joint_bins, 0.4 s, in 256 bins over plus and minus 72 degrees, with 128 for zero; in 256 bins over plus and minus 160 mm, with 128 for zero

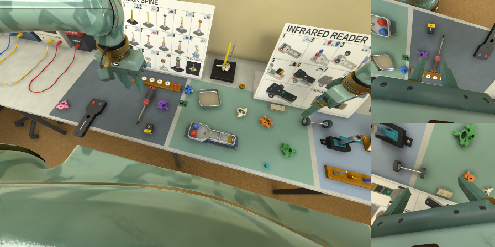R joints 82 56 -87 82 -126 97 -39, 516 -385 918, -2 0 -100, -58 81 1, 110. L joints 104 62 -100 127 121 -102 97, 383 254 1008, 1 0 -100, 0 100 0, 34. Torso joints 346. Base. Camera 124 16 1361, 43 11 -89, 25 -97 0

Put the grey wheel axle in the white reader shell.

120 122 134 95 132 121 147 255 128 128 128 128 128 128 128 79 128 128 128 128
